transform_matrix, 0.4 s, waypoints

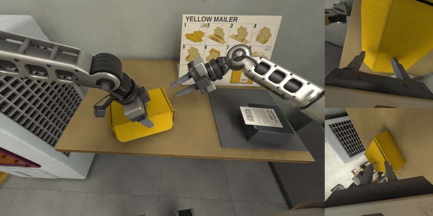R 466 -95 121, 8 81 -58, -21 -55 -81, 32. L 395 17 84, 16 -32 -93, 97 20 10, 76. Base. Head -6 50. Camera 115 -8 443, 64 -7 -77, -11 -99 0
right matrix: 0.975 -0.209 0.079 0.466 -0.184 -0.551 0.814 -0.095 -0.126 -0.808 -0.575 0.121; gripper: 0.032
left matrix: -0.154 0.975 0.162 0.395 0.927 0.199 -0.318 0.017 -0.342 0.102 -0.934 0.084; gripper: 0.076
base: 0.000 0.000 0.000
head: -0.106 0.873

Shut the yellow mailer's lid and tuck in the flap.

right matrix: 0.975 -0.210 0.078 0.467 -0.184 -0.550 0.814 -0.096 -0.128 -0.808 -0.575 0.120
left matrix: -0.109 0.949 0.295 0.385 0.941 0.194 -0.279 0.015 -0.322 0.247 -0.914 0.094; gripper: 0.075
head: -0.107 0.872
